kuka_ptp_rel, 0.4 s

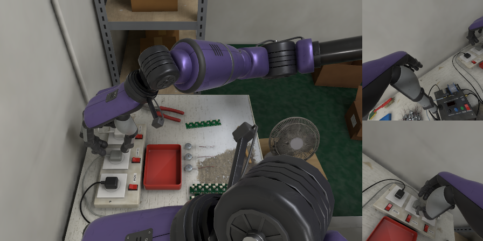R joints 71 16 -44 68 29 -79 32, 1049 -219 103, 2 0 -100, 100 0 2, 42, tips 27 50 217, 41 118 219, 11 118 219, -17 70 115, -37 69 104. L joints 87 26 -53 90 48 -99 47, 909 204 322, 0 0 -100, -100 0 0, 168, tips 26 19 216, 37 -182 218, 7 -183 219, -22 -184 213, -49 -181 180. Torso joints 353. Camera 842 340 867, -1 -66 -75, -100 1 0

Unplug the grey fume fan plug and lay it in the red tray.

R: PTP_REL {A1 -1.55, A2 -0.24, A3 -0.23, A4 -0.79, A5 -0.88, A6 1.51, A7 0.33}
R: GRIP(45.4)
R: SET_thumb({thumb_x -1.1, thumb_y -12.7, thumb_z 3.0})
R: SET_index({index_x 0.4, index_y 4.1, index_z 1.2})
R: SET_middle({middle_x 0.0, middle_y 4.2, middle_z 1.5})
R: SET_ring({ring_x -0.1, ring_y -0.1, ring_z 4.0})
R: SET_little({little_x -0.6, little_y 0.0, little_z 3.3})
